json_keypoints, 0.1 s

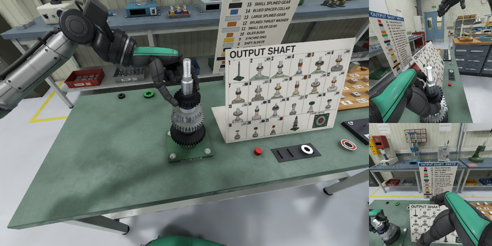R 502 -258 461, 0 61 -79, 100 0 0, 96, tips 15 -12 123, 21 106 124, 4 106 125, -13 107 122, -28 104 102. L 467 46 225, -30 -50 -81, -69 70 -17, 34, tips 18 -14 125, 16 -82 126, 6 -45 63, -10 -43 56, -22 -41 51. Base. Camera 192 10 431, 66 9 -75, 11 -99 -3
{"right": {"points": [501.5, -332.2, 555.5, 443.7, -258.6, 460.6, 559.7, -258.3, 461.0], "thumb": [15.0, -12.0, 123.1], "index": [21.1, 105.6, 124.2], "middle": [4.0, 106.2, 125.3], "ring": [-12.5, 106.7, 121.6], "little": [-28.1, 104.4, 102.2]}, "left": {"points": [503.2, 106.1, 322.0, 448.1, 65.0, 219.9, 485.9, 26.9, 229.4], "thumb": [17.6, -14.2, 124.7], "index": [16.2, -82.4, 125.5], "middle": [6.4, -45.0, 62.7], "ring": [-9.9, -43.0, 55.8], "little": [-21.8, -41.2, 51.3]}, "base": [0.0, 0.0, 0.000]}

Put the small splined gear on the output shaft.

{"right": {"points": [501.5, -332.1, 555.7, 443.7, -258.5, 460.8, 559.7, -258.3, 461.2], "thumb": [14.9, -11.9, 123.1]}, "left": {"points": [523.8, 123.4, 324.7, 465.3, 85.5, 221.9, 510.1, 41.2, 232.7], "thumb": [16.1, -6.0, 124.2], "index": [15.7, -89.3, 125.5], "middle": [6.4, -44.4, 68.4], "ring": [-9.9, -41.4, 60.0], "little": [-20.8, -39.6, 54.9]}, "base": [0.0, 0.1, 0.000]}
